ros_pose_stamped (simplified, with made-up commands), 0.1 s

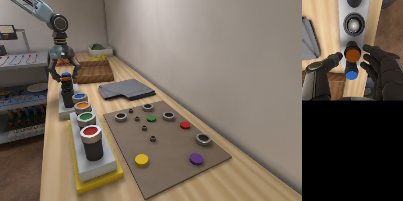R 735 24 947, -2 5 -100, -52 85 5, 63, tips 0 -43 176, 30 37 178, 0 43 179, -30 37 178. Camera -123 -554 1279, 88 9 -46, 11 -99 2
pose: {position: {x: 0.7352, y: 0.0235, z: 0.9473}, orientation: {x: 0.271, y: -0.962, z: -0.027, w: 0.002}}
gripper: {position: 0.0627}
thumb: {thumb_x: 0.0000, thumb_y: -0.0427, thumb_z: 0.1756}
index: {index_x: 0.0303, index_y: 0.0370, index_z: 0.1779}
middle: {middle_x: 0.0000, middle_y: 0.0433, middle_z: 0.1786}
ring: {ring_x: -0.0303, ring_y: 0.0372, ring_z: 0.1777}

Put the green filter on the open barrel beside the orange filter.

pose: {position: {x: 0.7352, y: 0.0233, z: 0.9474}, orientation: {x: 0.271, y: -0.962, z: -0.027, w: 0.002}}
gripper: {position: 0.0660}
thumb: {thumb_x: 0.0000, thumb_y: -0.0444, thumb_z: 0.1761}
index: {index_x: 0.0303, index_y: 0.0429, index_z: 0.1782}
middle: {middle_x: 0.0000, middle_y: 0.0441, middle_z: 0.1776}
ring: {ring_x: -0.0303, ring_y: 0.0418, ring_z: 0.1779}
